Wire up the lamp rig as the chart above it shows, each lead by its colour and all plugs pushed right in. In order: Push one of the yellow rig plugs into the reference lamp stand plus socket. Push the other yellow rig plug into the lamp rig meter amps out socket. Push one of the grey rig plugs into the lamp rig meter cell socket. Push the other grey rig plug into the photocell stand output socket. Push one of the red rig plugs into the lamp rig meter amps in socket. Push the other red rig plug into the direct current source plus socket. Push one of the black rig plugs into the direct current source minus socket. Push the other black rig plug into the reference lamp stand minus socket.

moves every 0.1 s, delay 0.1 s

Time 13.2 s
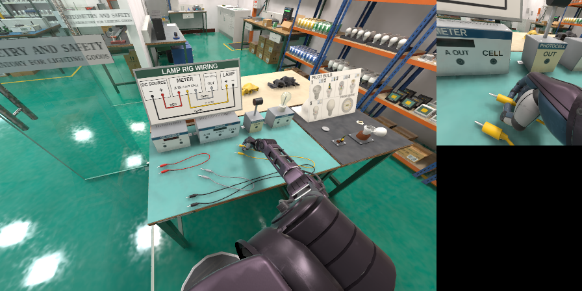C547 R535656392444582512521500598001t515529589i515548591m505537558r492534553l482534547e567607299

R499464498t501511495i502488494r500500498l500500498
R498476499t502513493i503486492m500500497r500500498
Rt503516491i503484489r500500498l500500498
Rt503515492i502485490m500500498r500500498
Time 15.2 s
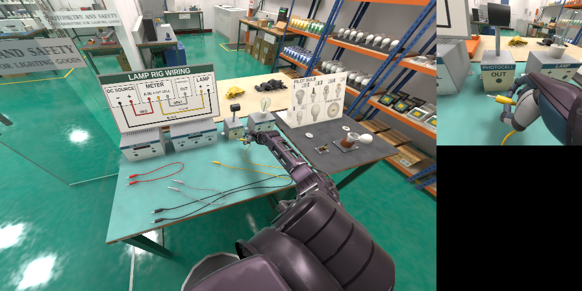C547 R535645392444582512521500598002t514528590i518548591m505538553r492536547l481535542e569603298

B492455500
B494462500
Rt503510495i499490494 B495470500
B496480500
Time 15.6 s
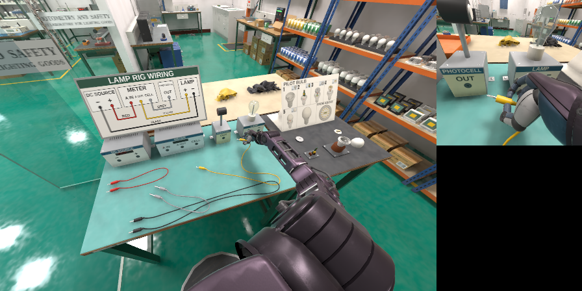C547 R534645392444582512521500598002t514528590i518548591m505538553r492536547l481535542e570603298

B498490500
hold
hold
hold
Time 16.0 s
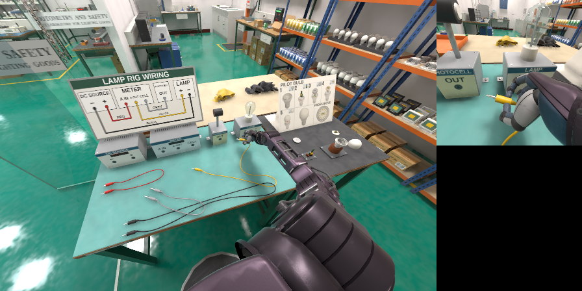C547 R534645392444582512521500598002t515528590i520547592m505538553r492536547l481535542e572604299

hold
hold
hold
hold
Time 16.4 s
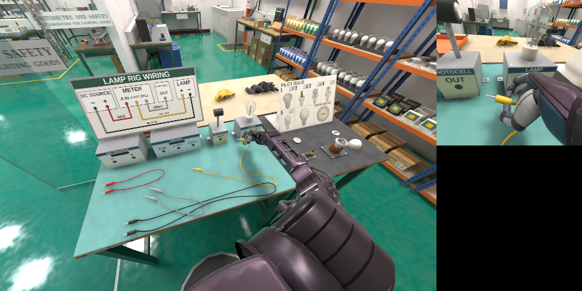C547 R535645392444582512521500598002t515528590i520547592m505538553r492536547l481535542e572603299

R502495492500504499500
R506491485500509499500t504510495
R509488480499515498500
R510488480499518498500t504513494i499488492
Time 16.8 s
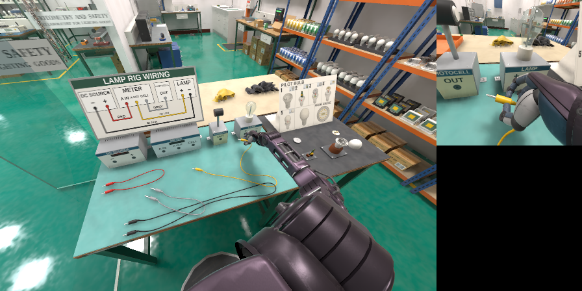C547 R536643388446583516529500596002t516528590i520547592m505538553r492536547l481535542e574604296

R509489483499520497500t503515492i499486490
R508492487499520497500t503517491i501484489
R507495492499521497500t502518490i504484489
R506498495499520497500t501520488i504482487
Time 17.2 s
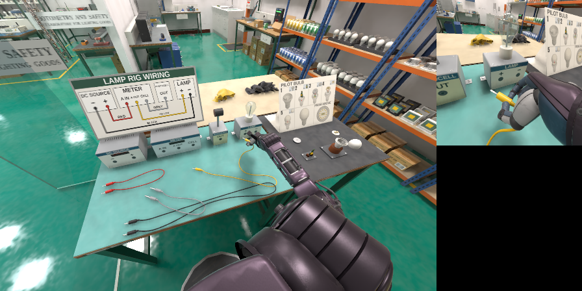C547 R540639383455585528553500585001t519529590i515547591m505538553r492536547l482535542e573610288

R505499498499520497500i505481486
R504501500498520498500
R503503502498520498500
R503504503498521498500
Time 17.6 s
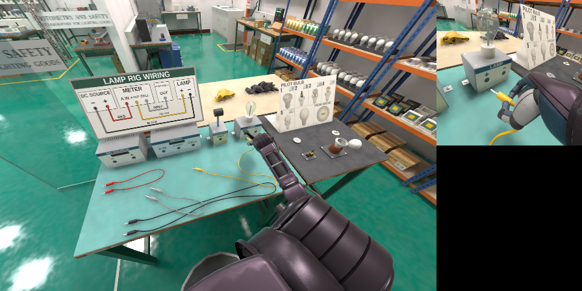C547 R543639383466587537574500568001t519529589i515548591m505538553r492536547l482535542e566615288

R503504505498521497500
R502506508498520498500t500517490i505482487
R501508512498520498500t500519488i505481485e462505517
R500510515498520498500t499518489i504482486e450505519
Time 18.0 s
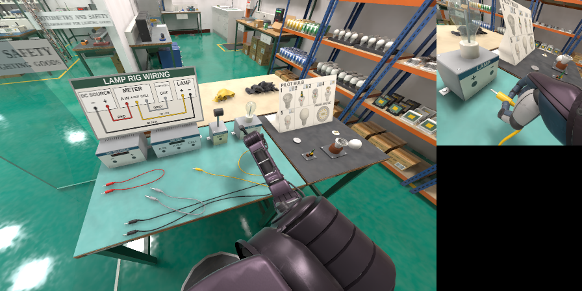C547 R545641386480588542589499545001t519529589i515548591m505538553r492536547l482535542e556618292

R498514519497520498500t499514492i504485489e444499524
R497516522497519499500t499516491i504483488e447490528
R496516521498516499500t500518489i505481486e457485528
R496513518499512499500t500519488i505480485e468483525
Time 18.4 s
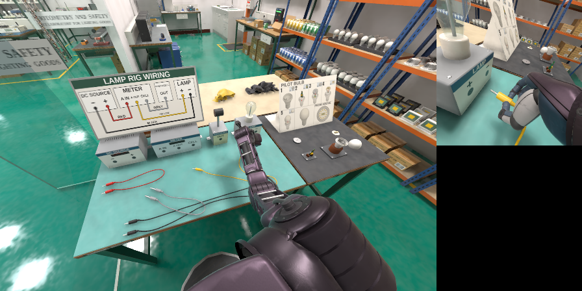C547 R546647393492590542598499520001t518529589i515548591m505538553r492536547l482535542e537618301

R497507510500507499500
hold
Rt500518490i505482486
Rt499513493i503485490m500500499
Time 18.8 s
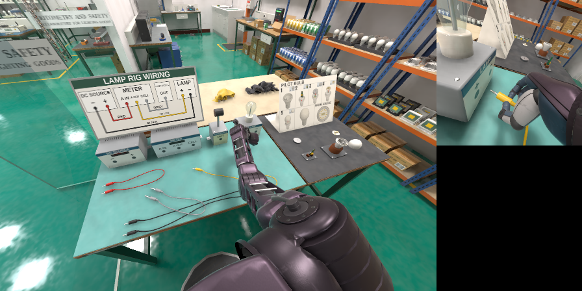C547 R545650397497591542599498511001t518529589i515548591m505538553r492536547l482535542e528613307

Rt498508496i502489493r499501499
Ri502490494
hold
Rm500500501r500500501
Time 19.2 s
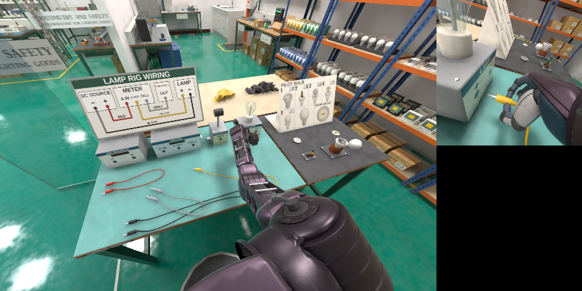C547 R545650397497591542599498511002t515528590i518547592m506538552r491537546l481535542e528613307

hold
hold
R500503504500498500500
R499506510501497500500
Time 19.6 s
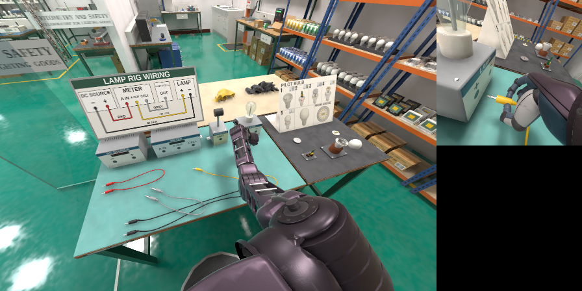C547 R545650397497591542599498511002t514528590i518547591m505538553r491536547l481535542e528613307

R498505511
R498502509t503511495i500489493
R497499508t503510495i500490493
R497498508t503509496
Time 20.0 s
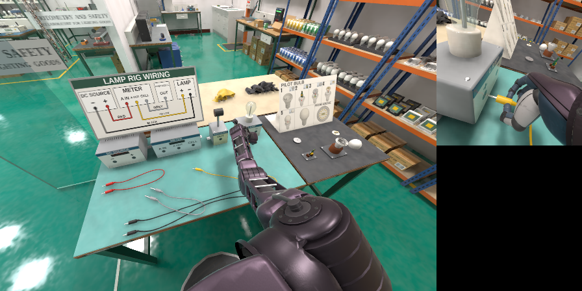C547 R544652402496590543599498514002t515528590i516547591m505538553r491536547l481535542e528610310

R498498505i502491495
Rt502511495i502490494
Rt502513494i502488493
Rt503515493i503486491
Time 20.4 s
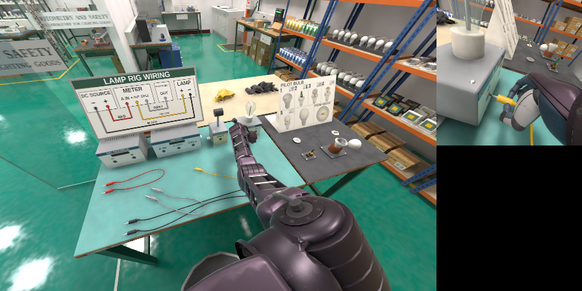C547 R544652403496590543599498514002t515528589i517548591m505538553r491536547l481535542e527608313

Rt503517491i502483488
Rt504520489i503481486
R499499497t505521488i505481485
R501500493
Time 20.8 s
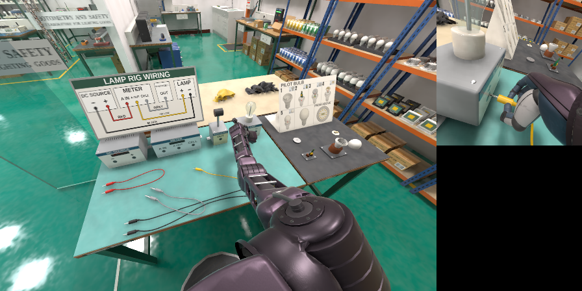C547 R544652403496590543599498514001t514528589i515548591m505538553r491536547l481535542e527608313

R503500488t504520488
R504499486t503517491i504483489
R502495487t502512494i503487492m500501499r500500499
R502492490t502508497i502491495e499508491
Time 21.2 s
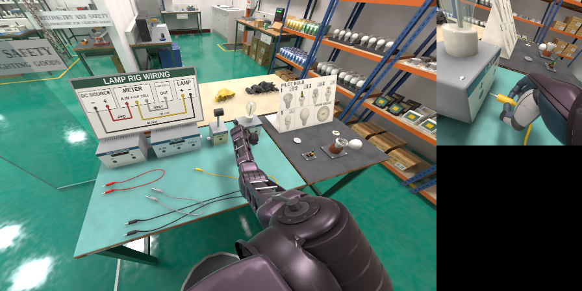C547 R545652399496590543599498514001t515529590i515548591m505538553r491536547l481535542e528612309

R501494494e498505495
R500497497t501509496i502490494m500499500e498502498
Re500500499
R500499499
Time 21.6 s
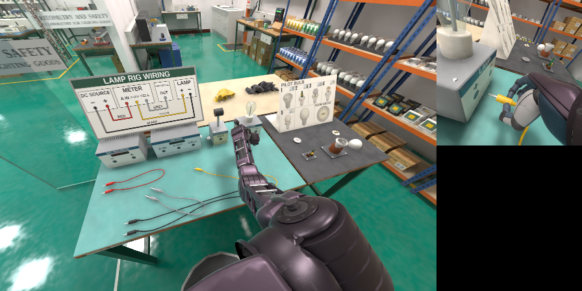C547 R546650397496590543599498514002t515528590i517548591m505538552r491536546l481535542e528614306

hold
R500500500501498501500
R499502502502495501500
R498504504503493501500
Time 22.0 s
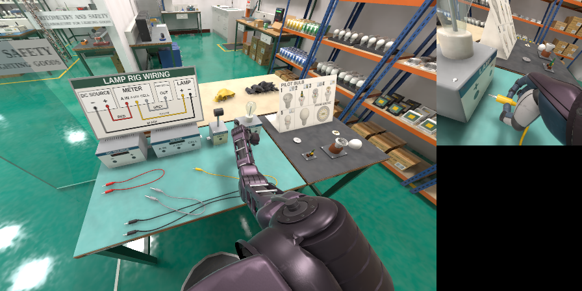C547 R546650398494590543599499516002t515528590i517548591m505538552r491536546l481535542e528614306

R497504507503492501500
R497503507503494501500
R498501504
R499499501501499500500
